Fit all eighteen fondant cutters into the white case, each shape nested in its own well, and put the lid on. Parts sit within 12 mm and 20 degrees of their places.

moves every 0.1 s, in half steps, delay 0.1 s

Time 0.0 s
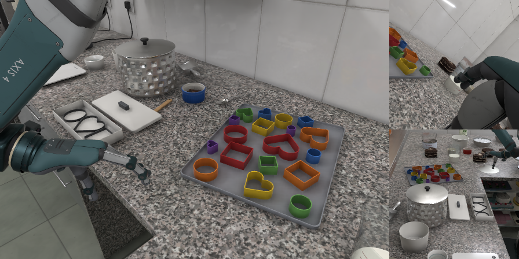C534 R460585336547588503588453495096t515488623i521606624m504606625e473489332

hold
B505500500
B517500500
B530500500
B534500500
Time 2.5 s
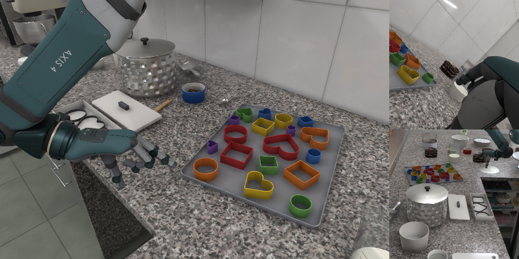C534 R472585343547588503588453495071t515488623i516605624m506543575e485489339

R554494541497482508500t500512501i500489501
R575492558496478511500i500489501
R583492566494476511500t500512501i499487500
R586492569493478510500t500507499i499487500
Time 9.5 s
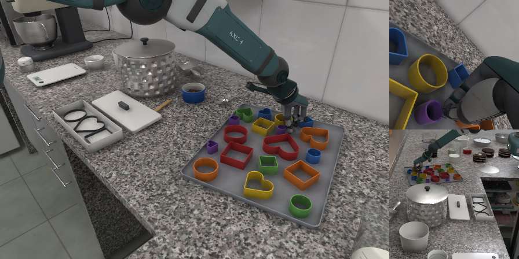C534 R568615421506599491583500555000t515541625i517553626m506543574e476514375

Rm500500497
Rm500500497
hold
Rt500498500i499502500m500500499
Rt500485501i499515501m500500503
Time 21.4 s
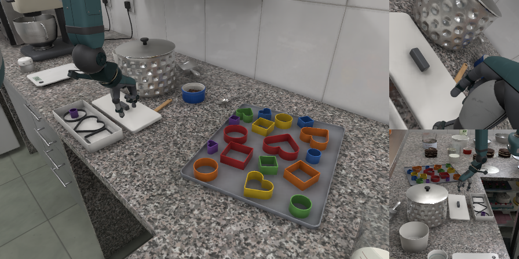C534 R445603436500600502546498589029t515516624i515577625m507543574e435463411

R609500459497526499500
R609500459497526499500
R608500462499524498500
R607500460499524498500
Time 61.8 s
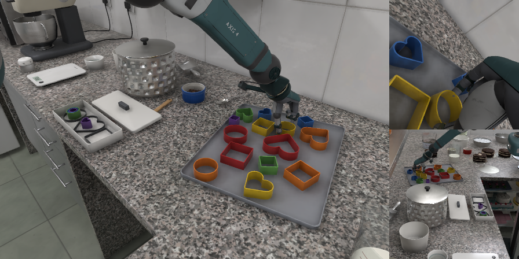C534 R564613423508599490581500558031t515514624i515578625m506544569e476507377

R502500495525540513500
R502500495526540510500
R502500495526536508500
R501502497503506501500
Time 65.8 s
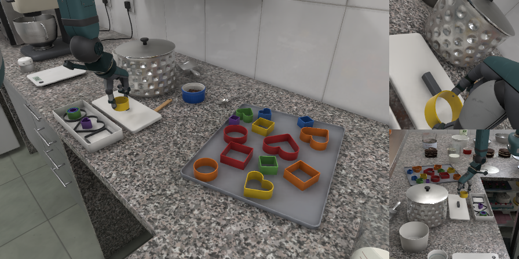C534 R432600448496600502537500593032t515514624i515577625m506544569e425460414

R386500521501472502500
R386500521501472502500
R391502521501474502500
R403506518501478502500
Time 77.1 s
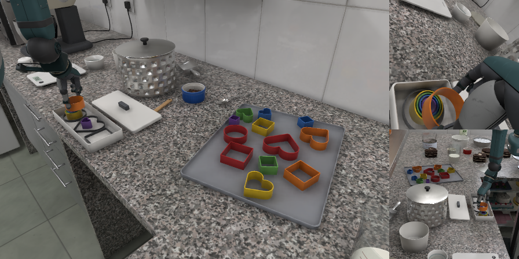C534 R393603455493600500507501600039t516510624i514583625m506544568e400462419

R482514508t499504500i501496500
hold
hold
hold
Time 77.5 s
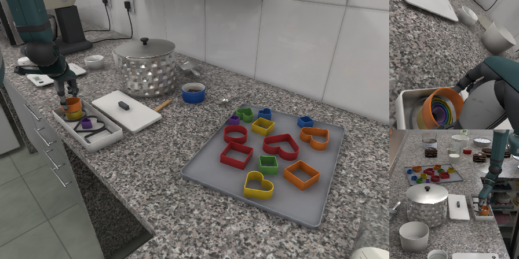C534 R390605457492600500505500600039t515510624i515583626m506544568e397465420

R500502500
R500506500502498499500
R500514500
R499520498500500500500
R500522500
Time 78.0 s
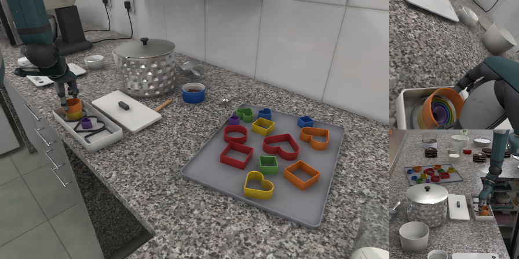C534 R390606457493600501504500600038t515510624i515583626m506544568e396466420

R500524500
R502526499
R502524499
R502514499
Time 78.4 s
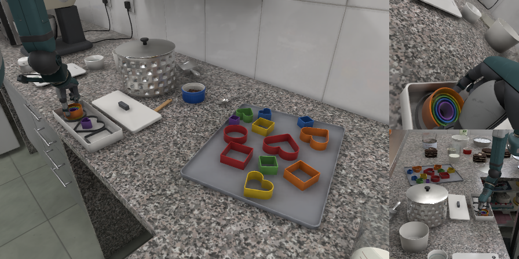C534 R390612457493600500505500600038t515510624i515583626m506544568e396471422

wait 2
Rt500502500i500498500
Rt500499500i500499500
Rt500498500i500502500
Rt500496500i500504500
Rt500497500i500503500
R500500500t500499500i500503500m500500501
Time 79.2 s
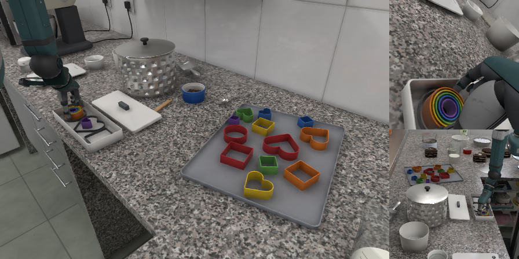C534 R390613457493600500505500600043t515507624i515586626m506544568e396473422

R500486500t500498500i500503500m500500504
R500460500m500500505
R515448495500504500500m500500504
R543456487500512500500
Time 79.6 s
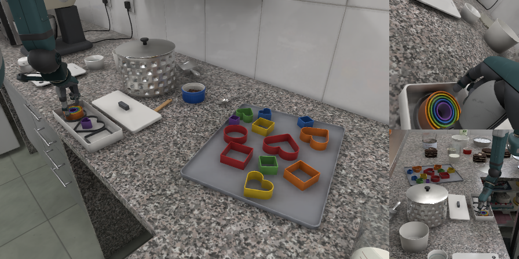C534 R390608457493600501505500600046t515505624i515589626m506544572e396470421

R572472478501520502500t500494500i500506500m500500501
R593486473501526502500m500500501
R606494472498528501500
R611498469498530501500
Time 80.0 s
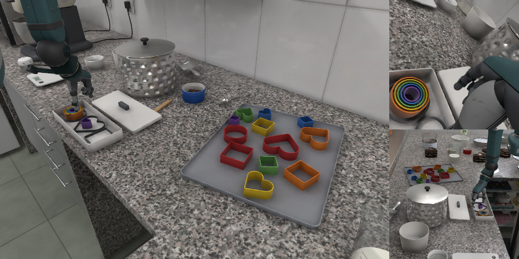C534 R406603452492600502520500598054t515500625i515594626m506544574e406463419

R613500468500530500500
R612502467500530500500
R612502467500532500500
R614500466500532500500
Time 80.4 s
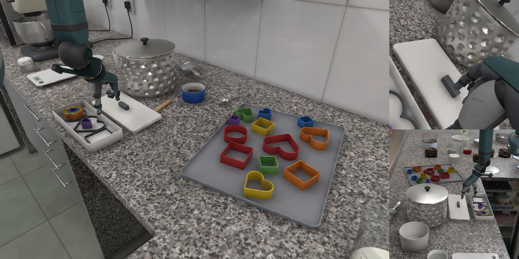C534 R428603446491600504541500591055t515499625i515595626m506544574e422463416

R614500466500532500500
R614500466500530500500
R614500466500530500500
R612500467502530499500
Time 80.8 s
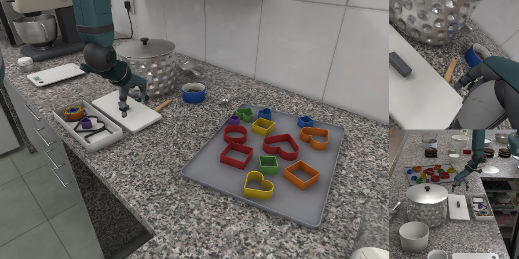C534 R451603439492599506561501579055t515499625i515595626m506544574e438463410

R614500466502528499500
R613500464500528500500
R612500467500526500500
R611500465500526500500
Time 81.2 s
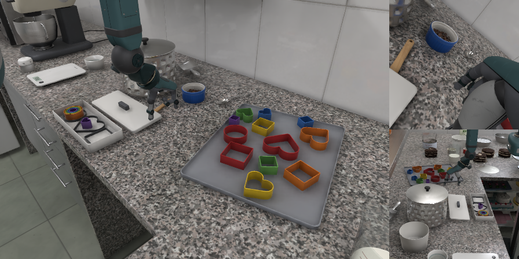C534 R474603433492599508576500565055t515499625i515595626m506544574e451463401

R611500465500524500500
R611498465502524499500
R611498465502522499500
R611500465500522500500
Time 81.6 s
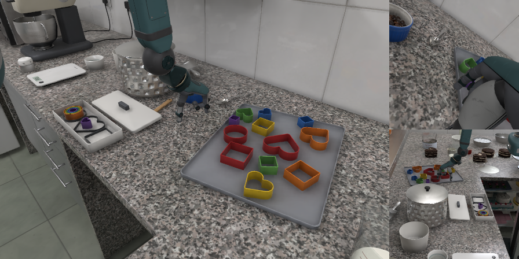C534 R497603426494599511586500550055t515499625i515595626m506544574e461465392

R608504466500520500500
R600506468502518499500
R582514472502514499500
R561524479500510500500
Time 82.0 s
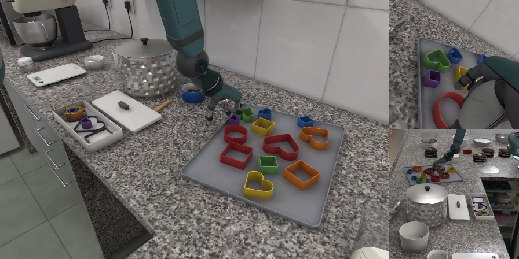C534 R518604420495599512593501538055t515499625i515595626m506544574e469469384

R537524485500506500500
hold
R505502496501500497500
hold
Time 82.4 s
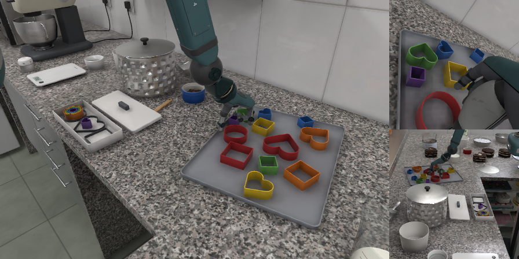C534 R525608418495599512594501534055t515499625i515595626m506544574e472475381

R500500500
R500504500
R500514500
R500522500t500502500i500499500
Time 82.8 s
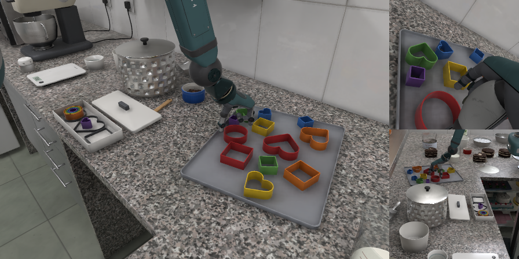C534 R525609418496599512594500534055t515499625i515595626m506544574e473475381

R500526500t500506501i500494501m500500498
R500520500t500501500i500499500m500500501
Rt500504500i500496500m500500499
Rt500499500i500502500m500500501
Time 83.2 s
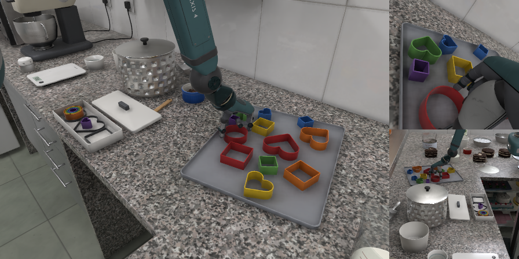C534 R525613418496599512594500534050t515502625i515592626m506543574e473479381

Rt500504500i500497500m500500498
Rt500503499m500500501
Rt500502499i500499499
Rt500498500i500503500
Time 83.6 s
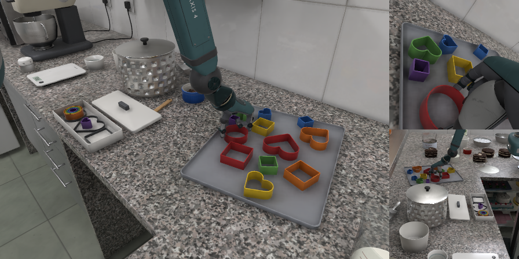C534 R525613418496599512594500534046t515505624i515589626m506543574e473480381

Rt500502500i500498500m500500499
Rt500508500i500492500m500500497
hold
Rt500501500i500501500m500500501
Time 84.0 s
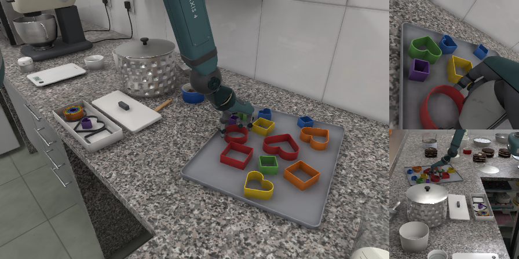C534 R525613418496599512594500534045t515506624i515588626m506544572e473480381

Rt501505500i501497500m500500501
Rt501506500i501495500m500500497
Rt500507500i500493500m500500497
Rt499508500i500493500m500500497
Ri500493500m500500497
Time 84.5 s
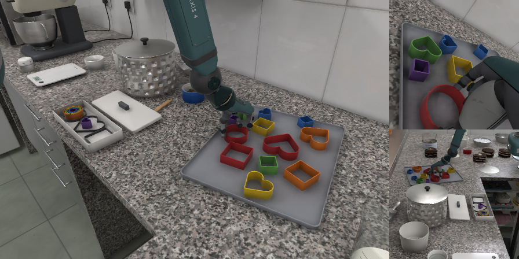C534 R525613418496599512594500534044t516507624i515589625m506544570e473480381

Rt500508500m500500497
Rm500500497
R500496500
R502474499m500501498
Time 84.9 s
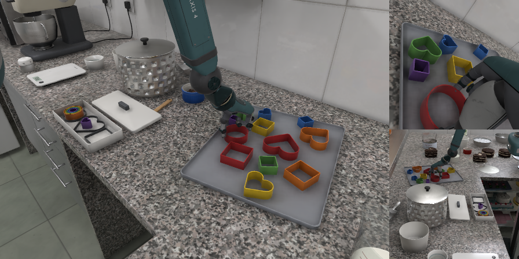C534 R525613418496599512594500534044t515507624i515589625m506544567e473480381

R498450501
R482446504500498500500
R463456510500494500500
R438472519498490501500
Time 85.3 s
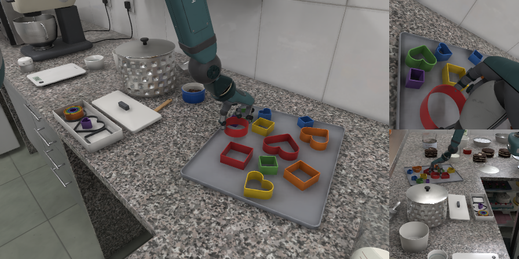C534 R524605418496599512594500535044t515507624i515589625m506545565e472472381

R419484524498486501500
R403492529500484500500
R398496531500482500500
R394500533500480500500
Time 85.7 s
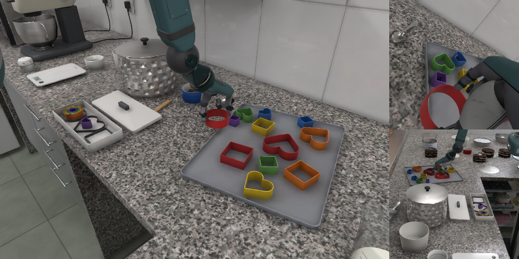C534 R508601422495599512590500543044t515507624i515589625m506545565e466465386

R394500533501480502500
R394500533499480503500
R392500534499478503500
R393500535500476500500
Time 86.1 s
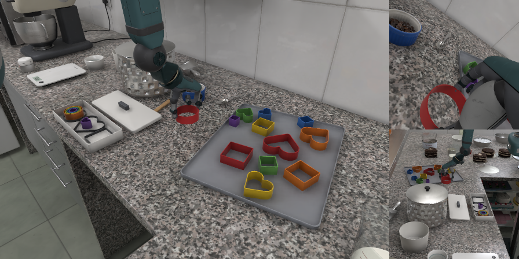C534 R486601428493599510583500556044t515507624i515589625m506545565e458462394

R392500534500476500500
R392500534500474500500
R390500534500474500500
R390502534501474502500
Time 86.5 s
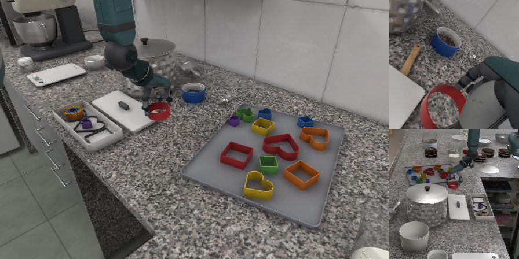C534 R464600435492599509571500570044t515507624i515589625m506545565e447461403

R392502534499472503500
R390500533498472501500
R391498532500472500500
R390500533500472500500
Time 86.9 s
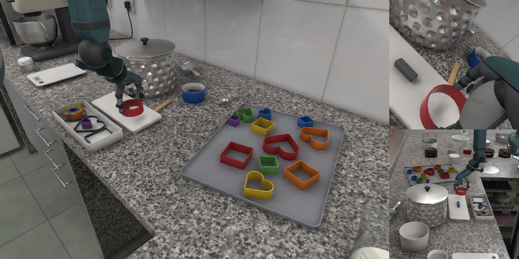C534 R442601442490599506556501583044t515507624i515589625m506545565e434460411

R390500533500472500500
R390500533500472500500
R390500533500472500500
R391502530500472500500
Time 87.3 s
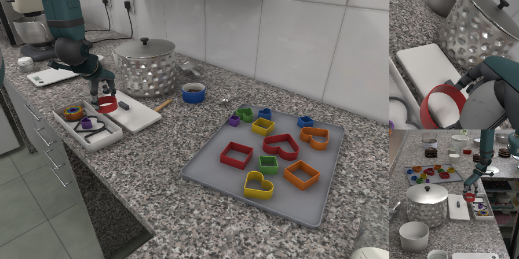C534 R420601448489599504537501593044t515507624i515589625m506545565e418460416

R393502531500474500500
R406506525500478500500
R421510520500482500500
R441516516500486500500
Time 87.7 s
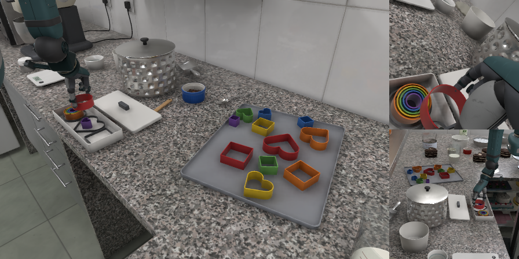C534 R399601454489599501519501598044t515507624i515589625m506545565e403461418

R459520512500492500500
R479516503501496502500
R492506501
hold
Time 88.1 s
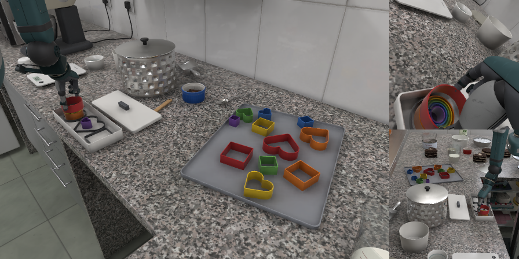C534 R390605457488599500512501599044t515507624i515589625m506545565e397465420

hold
R498502496
R498504496
hold
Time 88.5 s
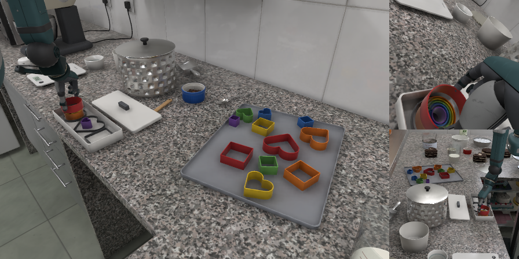C534 R390605456488599501512501599044t515507624i515589625m506545565e397465420

R499502498
R499508498
R502514499
R503516501
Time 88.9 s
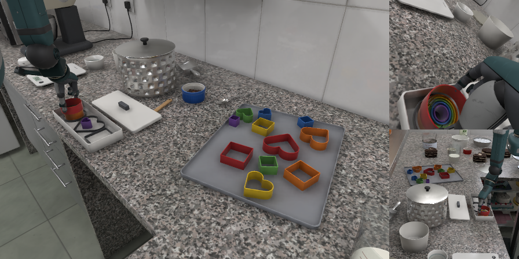C534 R390606456488599501511501599044t515507624i515589625m506545565e397466420

R500514500
R500512500
R500512500
R502514499
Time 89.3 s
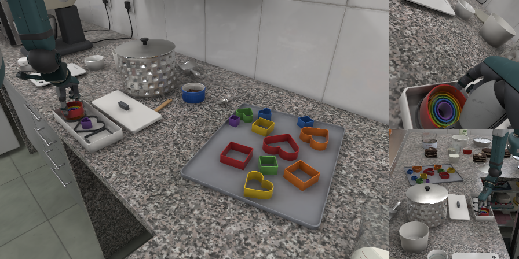C534 R390610456488599501511501599044t515507624i515589625m506545565e397469421

R501514497
R500512500
R500510500
hold
